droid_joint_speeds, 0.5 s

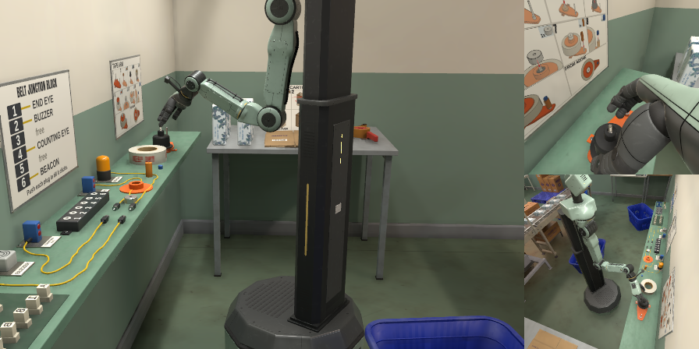R joints -19 0 119 -22 -76 75, 604 126 136, 41 38 -83, 68 -73 0, 78, tips 19 7 148, 31 105 150, 9 105 150, -13 50 72. Torso joints 726. Base. Camera -999 1673 533, 55 -79 -28, -82 -57 1

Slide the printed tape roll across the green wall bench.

[-0.54, -0.08, 0.03, -0.24, -0.07, 0.33, 0.01, 0.000, -0.031, -0.001, -0.001, 0.033, -0.001, -0.001, 0.033, 0.000, 0.000, -0.001, 0.007, 0.000, 0.000, 0.000, 0.000]
